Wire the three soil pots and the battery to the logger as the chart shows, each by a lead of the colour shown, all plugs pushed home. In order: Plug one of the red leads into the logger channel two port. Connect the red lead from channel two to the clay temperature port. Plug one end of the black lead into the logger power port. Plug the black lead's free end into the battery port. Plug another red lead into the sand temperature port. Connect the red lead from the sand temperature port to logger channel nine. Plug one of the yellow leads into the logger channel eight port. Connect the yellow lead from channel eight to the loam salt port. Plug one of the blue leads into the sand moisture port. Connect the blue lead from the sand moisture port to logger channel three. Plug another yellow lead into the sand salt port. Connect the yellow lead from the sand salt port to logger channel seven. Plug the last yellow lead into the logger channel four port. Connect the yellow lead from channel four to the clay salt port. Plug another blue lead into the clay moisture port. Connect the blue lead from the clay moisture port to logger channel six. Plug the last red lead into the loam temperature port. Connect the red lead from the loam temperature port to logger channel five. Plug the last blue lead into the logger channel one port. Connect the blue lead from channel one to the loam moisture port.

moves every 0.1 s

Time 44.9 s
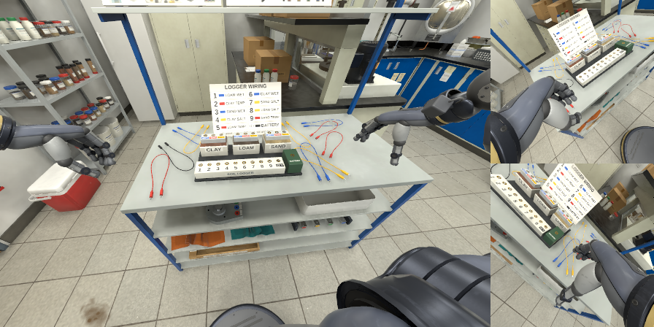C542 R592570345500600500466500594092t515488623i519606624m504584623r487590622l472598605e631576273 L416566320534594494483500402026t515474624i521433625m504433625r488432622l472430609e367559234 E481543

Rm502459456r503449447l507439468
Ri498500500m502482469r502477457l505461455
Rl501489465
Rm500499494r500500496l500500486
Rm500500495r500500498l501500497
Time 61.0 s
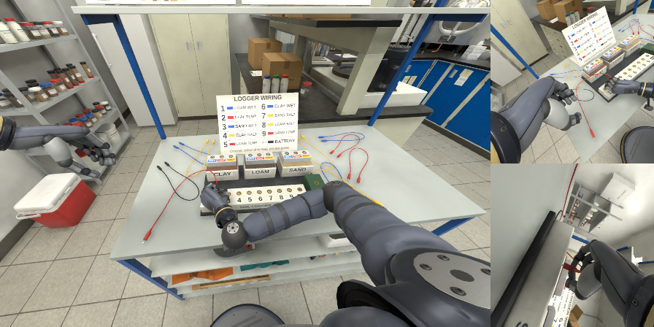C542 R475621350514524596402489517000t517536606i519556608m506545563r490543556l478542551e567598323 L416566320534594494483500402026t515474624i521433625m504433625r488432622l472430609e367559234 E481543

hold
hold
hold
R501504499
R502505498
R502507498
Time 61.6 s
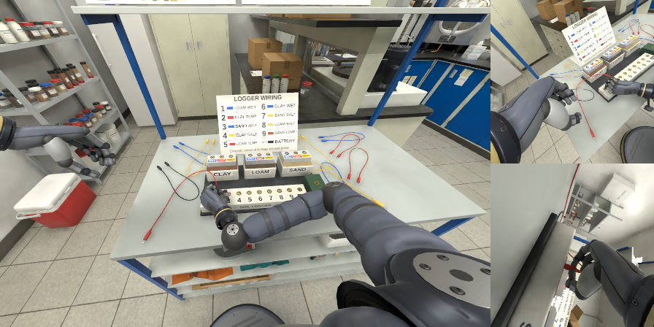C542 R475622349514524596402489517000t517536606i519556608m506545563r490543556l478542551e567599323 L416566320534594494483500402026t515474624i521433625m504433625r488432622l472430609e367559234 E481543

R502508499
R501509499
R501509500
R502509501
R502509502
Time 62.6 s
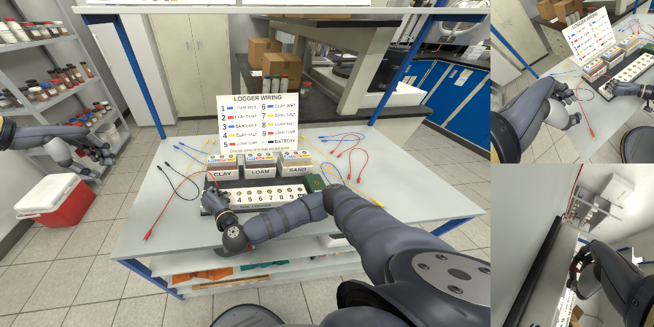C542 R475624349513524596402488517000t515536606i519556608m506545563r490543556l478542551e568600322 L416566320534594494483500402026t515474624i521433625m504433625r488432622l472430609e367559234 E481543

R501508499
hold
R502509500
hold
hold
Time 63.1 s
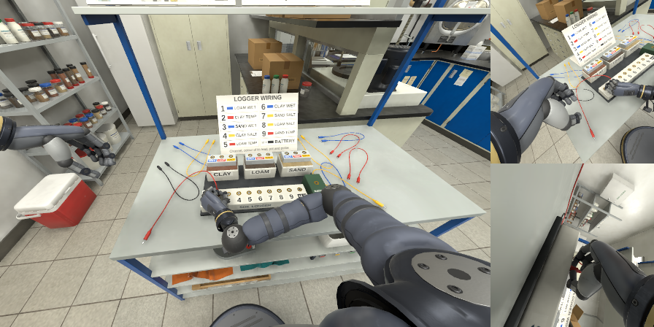C542 R474624349514523596402488517000t515536606i519556608m506545563r490543556l478542551e567600322 L416566320534594494483500402026t515474624i521433625m504433625r488432622l472430609e367559234 E481543

R502505500t504512495i503486490
R502502500t502504498i501495497
Rt500499500i500501500e500497502
Rt500498500i500502500
Rt500497500i500502500
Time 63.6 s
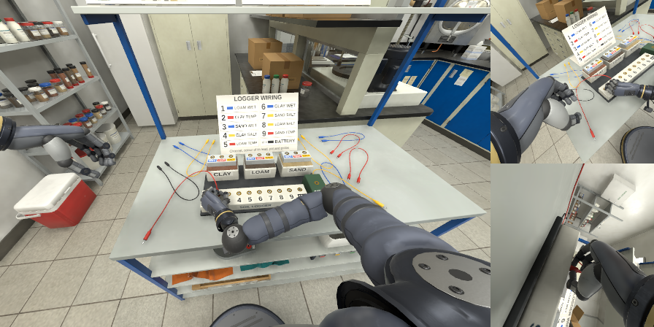C542 R475624349514524596402489517002t515535606i518559608m506545563r490543556l478542551e567600322 L416566320534594494483500402026t515474624i521433625m504433625r488432622l472430609e367559234 E481543

R501500500t500496500i500503500
R500497496t501495501i499506499m500499505r500500503l500498504
R499495491t502497500i499506499m500500506r500499503l500499503
R498492485i499503500m500500506r500498507l501498506
R496488482m500500506r500499503l501500504
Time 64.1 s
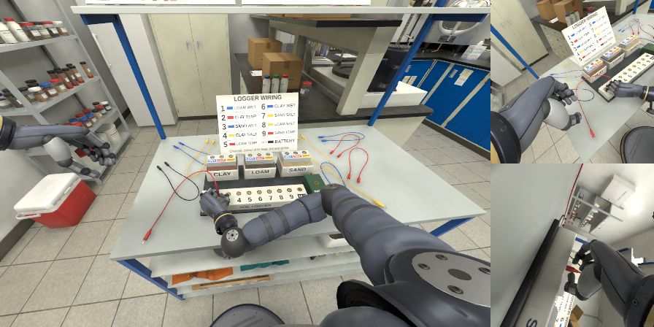C542 R474623345514524596402489517011t517530606i517565607m506545569r490541560l478540554e566600322 L416566320534594494483500402026t515474624i521433625m504433625r488432622l472430609e367559234 E481543

R496481481499500500500m500499505r500500502l500500503
R496473482498499500500t500496500i499503500m500500502r500500502l500500502e489496505
R496462486496499499500i500503500m500500502e489489510
R496454492494498499500m500500501r500500502e488483512
R494454496492497499500r500500502l501500501
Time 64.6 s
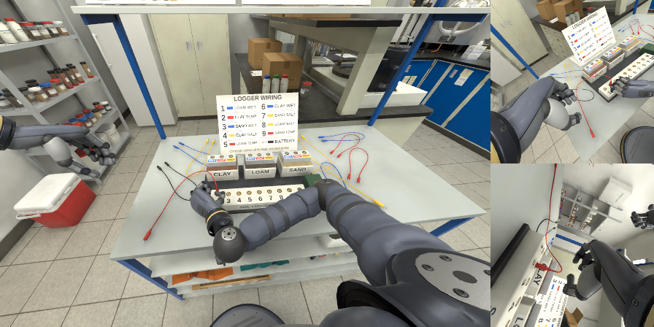C542 R472605337512530595402491515015t517526606i517568608m506544574r490541564l478540558e560596325 L416566320534594494483500402026t515474624i521433625m504433625r488432622l472430609e367559234 E481543

R491459497489497499500
R487469497486496498500
R483481497484495498500r500499501
R481490496484494498500
R481494496484494498500
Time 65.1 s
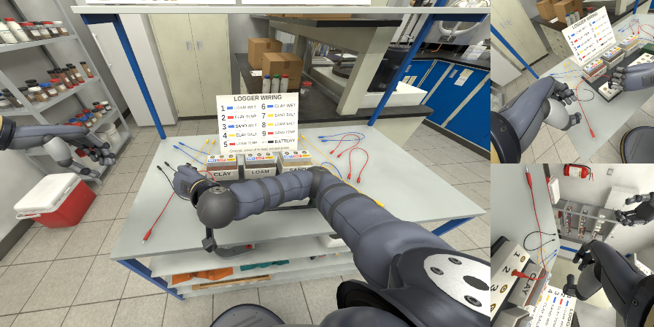C542 R464591334505553584400498508015t517526606i517568608m506544574r490540566l479540559e551589329 L416566320534594494483500402026t515474624i521433625m504433625r488432622l472430609e367559234 E481543

R482497497484494498500e487493503
R481500497484494499500e488494502
R480502496483495499500
R480503496483495498500
R480504496484494498500
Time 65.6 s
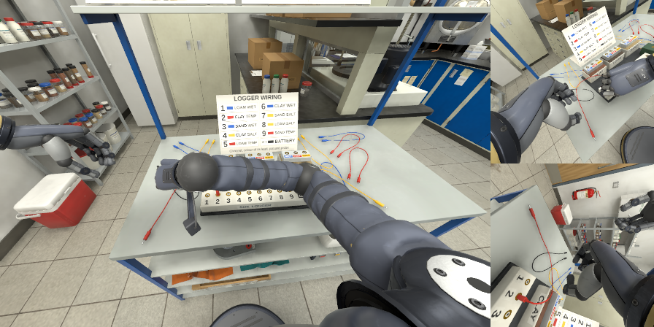C542 R453592331500577564400503497015t517526606i517568608m506544574r490540566l479540559e543587330 L416566320534594494483500402026t515474624i521433625m504433625r488432622l472430609e367559234 E481543

R480506497484494499500
R480507497484494499500
R479508497484494498500
R478510496484495498500
R476513496484495499500
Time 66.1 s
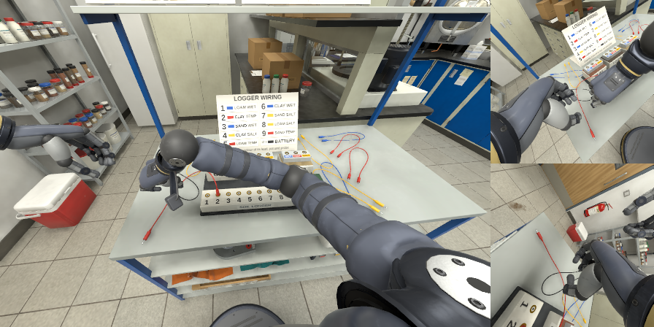C542 R441597328499593537401505484015t517526606i517568608m506544574r490540566l479540559e534588328 L416566320533594494483500402026t515474624i521433625m504433625r488432622l472430609e367559234 E481543

R475517496484494499500
R474522496484494499500
R472530495486495499500
R471536494488496499500e480505489
R473540494491497499500e485496495
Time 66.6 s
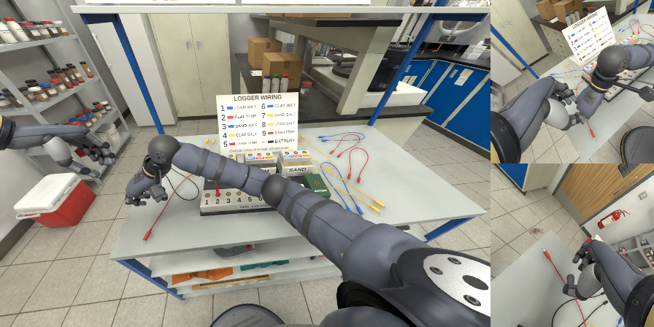C542 R427610325499599511403502474015t517526606i517568608m506544574r490540566l479540559e522590322 L416566320533594494483500402026t515474624i521433625m504433625r488432622l472430609e367559234 E481543

R476541495493498499500e488491499
R481535496495499500500e489491500
R486528497497499501500e491492500
R491518498e493494500
R495511499499500500500e496497499
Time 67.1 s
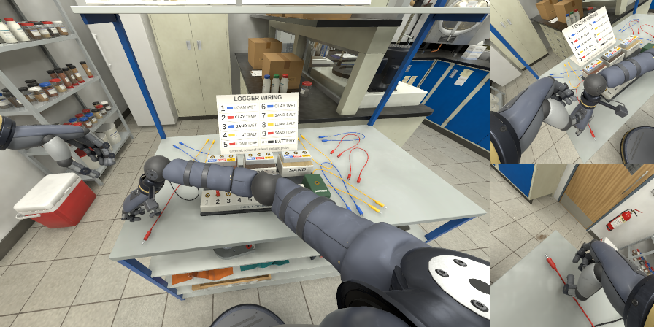C542 R416629321501600500404501471015t517526606i517568608m506544574r490540566l479540559e516586321 L416566320534594494483500402026t515474624i521433625m504433625r488432622l472430609e367559234 E481543

R498505499
R499501500
hold
hold
hold
R501501497501505500500e505497504
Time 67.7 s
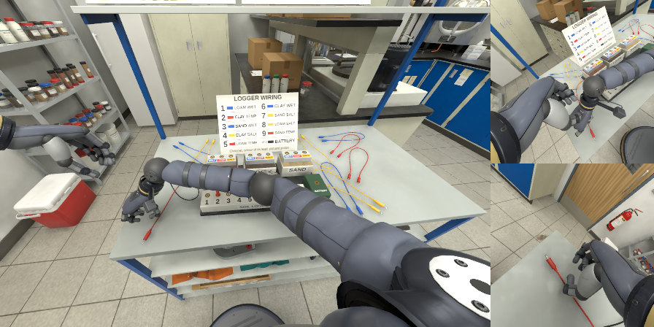C542 R415631321501600499404501472015t517526606i517568608m506544574r490540566l479540559e515586321 L416566320534594494483500402026t515474624i521433625m504433625r488432622l472430609e367559234 E481543

R502504494501510500500e509494507
R502506492500513500500e509491508
R503507491500516500500e508491508
R503507489500518501500e507497505
R502508489500518501500
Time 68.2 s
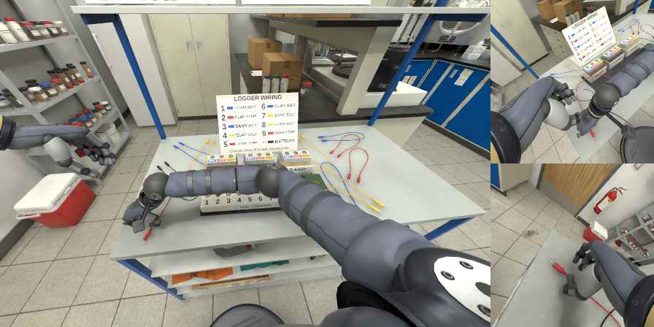C542 R416634317500600500400500497015t517526606i517568608m506544574r490540566l479540559e520582325 L416566320534594494483500402026t515474624i521433625m504433625r488432622l472430609e367559234 E481543

R501506490500515500500
R502506493500511500500
R501509496500506500500
R500513499
R500512500
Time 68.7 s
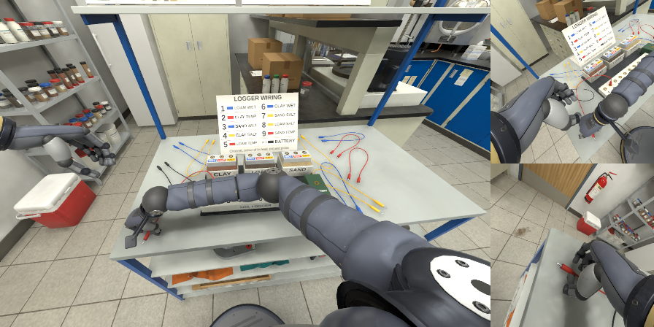C542 R417639314500600500401500514015t517526606i517568608m506544574r490540566l479540559e520586323 L416566320534594494483500402026t515474624i521433625m504433625r488432622l472430609e367559234 E481543

R501510500
R500506500
R500503500
hold
hold
hold
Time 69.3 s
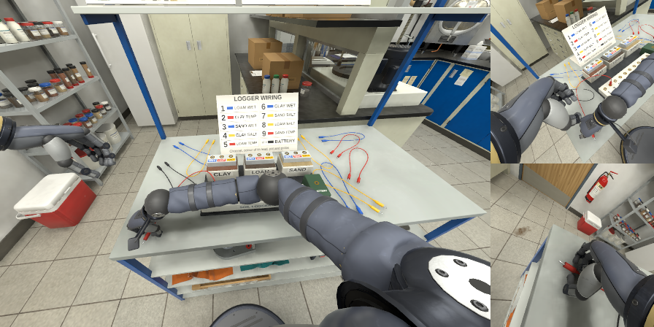C542 R417642314500600500401500514015t517526606i517568608m506544574r490540566l479540559e520588323 L416566320534594494483500402026t515474624i521433625m504433625r488432622l472430609e367559234 E481543

R501501499500501500500t500505501i500495500
R501502498500502500500
Rt501504500i501495500
Ri501495500
Ri501495500
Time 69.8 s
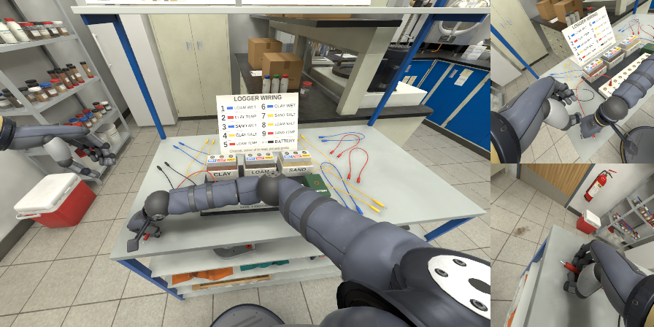C542 R417643313500600500401500516008t518531606i518562608m506544574r490540566l479540559e520588322 L416566320534594494483500402026t515474624i521433625m504433625r488432622l472430609e367559234 E481543

Rt500502500i500495500
Rt500503500i500495500
R500501500t500504500i500496500
Rt500504500i500498501
Rt500502499i500498499
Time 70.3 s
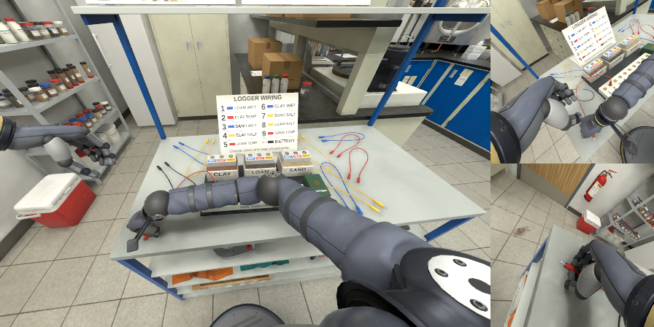C542 R417642313500600500401500516002t518534607i518557608m506544574r490540566l479540559e520588322 L416566320534594494483500402026t515474624i521433625m504433625r488432622l472430609e366559234 E481543

Rt500505497i501495497m500500497r500500497l500500498
Rt501508495i502492495
Rm500500497r500500497l501500497
Rt501508496i501492496m500500497r500500497
Rm500500497l501500498
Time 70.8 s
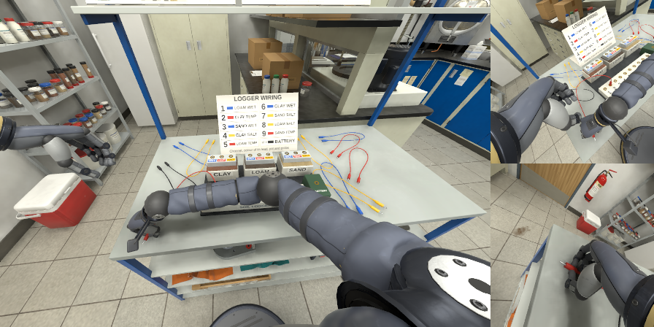C542 R417643313500600500401500516000t518535606i519556607m506544569r490540562l479540556e520588322 L416566320534594494483500402026t515474624i521433625m504433625r488432622l472430609e367559234 E481543

Rm500500497r500500497l500500498
R500500500t501510495i502490495m500500497l500500498
R500496500t502516491i503485491m500500497r500501497l500500498
R501491500t502517491i503484491m500500497l500501498
R501484501501500500500i503484490m500500497r500501498l500501498
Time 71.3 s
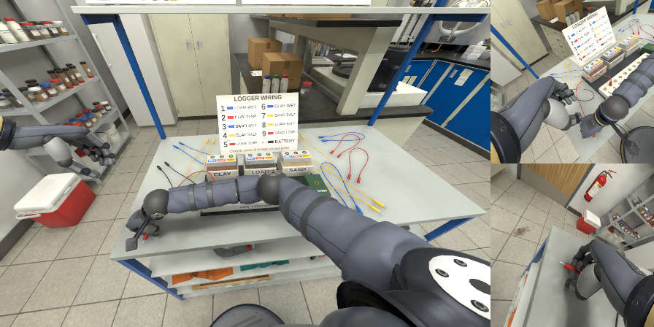C542 R417640313500600500401500516000t517536605i519556607m506544565r490540558l479540553e520588323 L416566320534594494483500402026t515474624i521433625m504433625r488432622l472430609e367559234 E481543

R502477503i503483490m500501498r500501498e501486507
R505471507503500500500t503517491i503483489l500501499e503481510
R509467511505500499500
R512461515506500498500t503517490r499502499l500501499
R514457518507500498500
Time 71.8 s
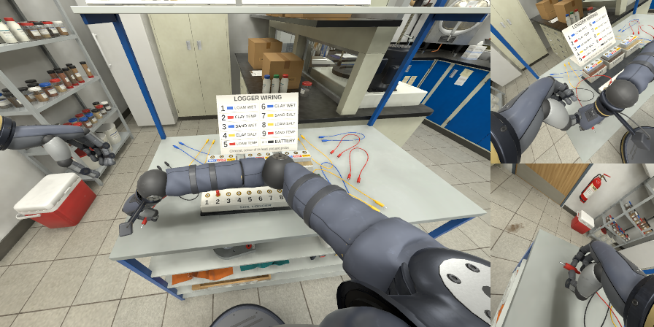C542 R421622320501600509401500516000t517535606i519555608m506545563r490542556l478542551e523577328 L416566320534594494483500402026t515474624i521433625m504433625r488432622l472430609e367559234 E481543

R516456520508500498500
R518457521509500498500
R520460525512500498500e515471510
R522465528514500497500e517471509
R524472530515500497500e520474508
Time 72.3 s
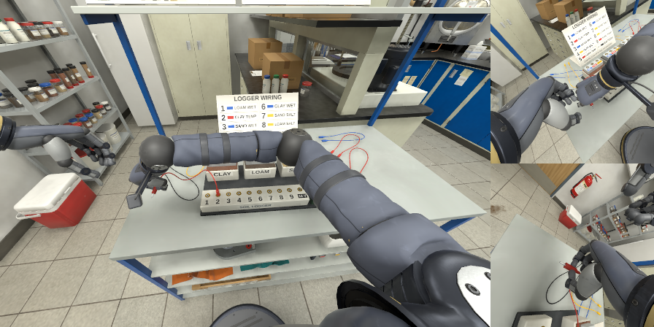C542 R432600334505595531401500516000t518535606i519555608m506545563r490543556l478542551e531562334 L416566320534594494483500402026t515474624i521433625m504433625r488432622l472430609e367559234 E481543

R526480532517500497500e521482506
R527487533517500496500e523488505
R526493532517500496500e522489504
R525498532518501497500
R525499532518500497500
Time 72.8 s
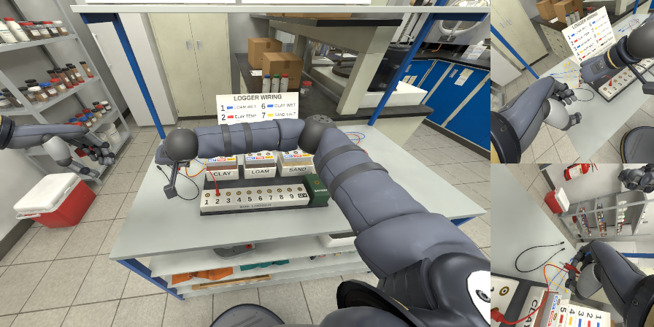C542 R447594354510579561401500517000t517535606i519555608m506545563r490543556l478542551e543555337 L416566320534594494483500402026t515474624i521433625m504433625r488432622l472430609e367559234 E481543

R527502533518500496500
R528503535518500496500
R529504537517500497500
R531504539515500498500e529502499
R532505539513500498500e529502498 Le500499499
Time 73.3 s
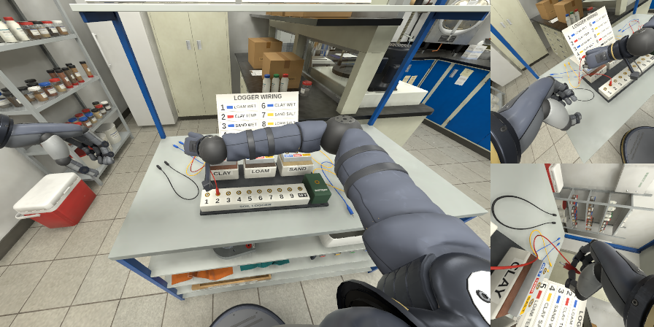C542 R463594376514556582401500517000t518535606i519555608m506545563r490543556l478542551e558555337 L416565320534594494483500402026t515474624i521433625m504433625r488432622l472430609e367558234 E481543

R530505539510500498500
R526506533507500499500
R521506526504500499500
R513503518
R508502511501500500500
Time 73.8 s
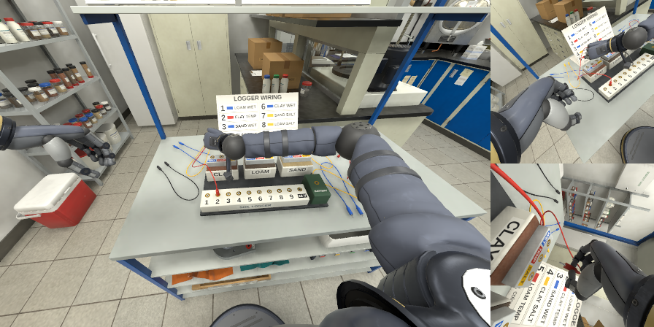C542 R474597391515547587401500516000t517535606i519555608m506545563r490543556l478542551e569558336 L416566320534594494483500402026t515474624i521433625m504433625r488432622l472430609e366559234 E481543

hold
hold
hold
hold
R500500500t503517491i504483487
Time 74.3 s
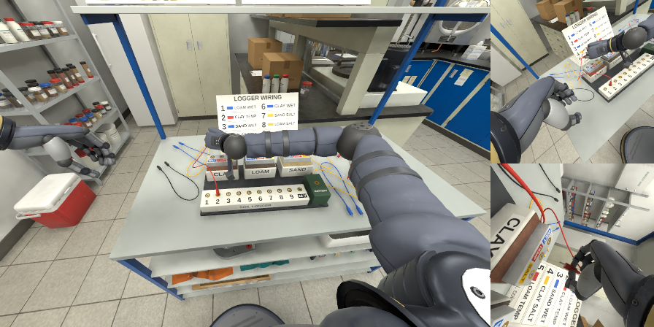C542 R475597391514547587401500516000t518535606i519555608m506545563r490543556l478542551e570559336 L416566320534594494483500402026t515474624i521433625m504433625r488432622l472430609e367559234 E481543

R500502500502501500500
R500506500506501500500
R500510500510500501500
R500513500513501501500
R500514500513501500500e497518498
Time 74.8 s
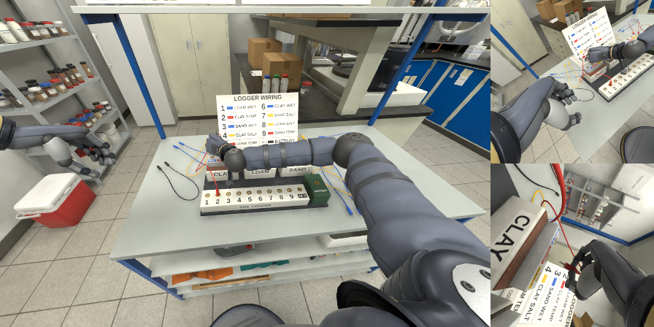C542 R475602392516533593402496518000t518535606i519555608m506545563r490543556l478542551e569565335 L416566320534594494483500402026t515474624i521433625m504433625r488432622l472430609e367559234 E481543

R500511500511500500500e497514498
R500508500508500501500e498512498
R500509499e498508499
R500508499
R500505500
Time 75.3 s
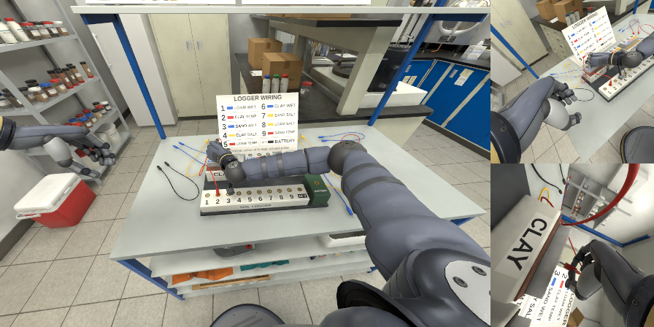C542 R475606391515524596402494517000t518535606i519555608m506545563r490543556l478542551e568571334 L416566320534594494483500402026t515474624i521433625m504433625r488432622l472430609e367559234 E481543

R500503500
R501503500
R501503500
R500503500
R500503499
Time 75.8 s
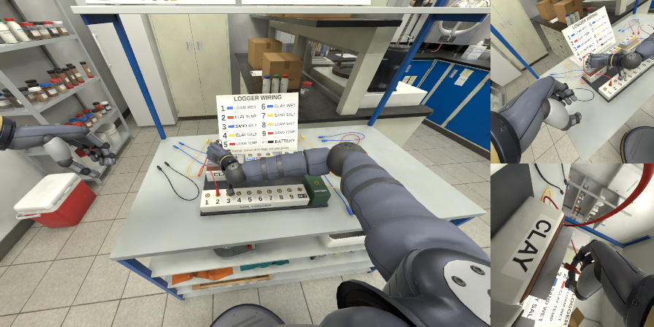C542 R475607392515524596402494517000t518535606i519555608m506545563r490543556l478542551e567572334 L416566320534594494483500402026t515474624i521433625m504433625r488432622l472430609e367559234 E481543

R500503496
R499503495
R499504496
R500504497
hold
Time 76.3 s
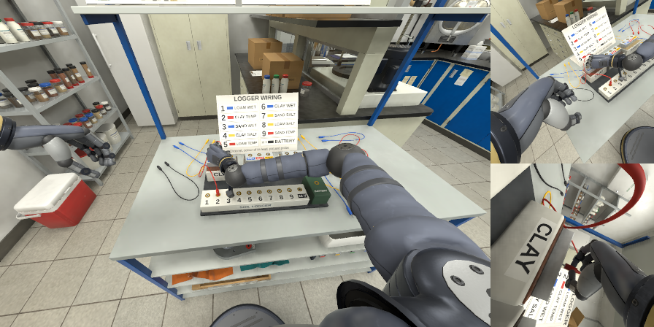C542 R474608390515524596402493517000t517535606i519555607m506545563r490543556l478542551e567573334 L416566320534594494483500402026t515474624i521433625m504433625r488432622l472430609e367559234 E481543

hold
hold
R500505499
R500506499
R500509498
R500509499
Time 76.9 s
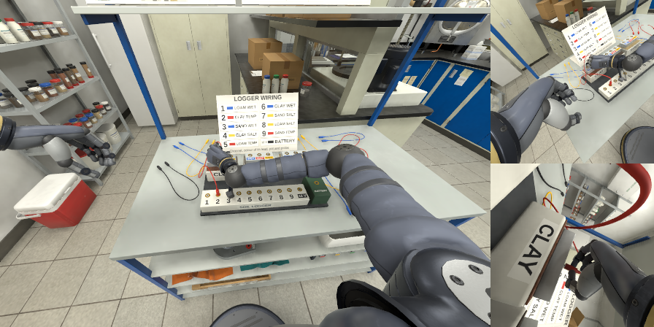C542 R474609390515523596402493517000t517535606i519555607m506545563r490543556l478542551e567574334 L416566320534594494483500402026t515474624i521433625m504433625r488432622l472430609e367559234 E481543

R500510499t504516492
R500510500
R500511500
R501511501
R502511500
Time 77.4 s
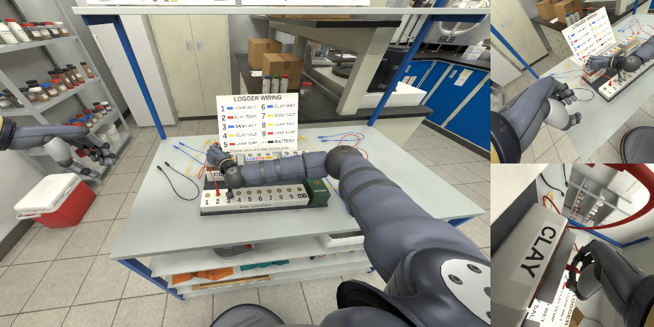C542 R474610391515523596402493517000t516535606i519555607m506545563r490543556l478542551e567575334 L416566320534594494483500402026t515474624i521433625m504433625r488432622l472430609e366559235 E481543

R503512499
R503512498
R502510497
R501510497
R499511498
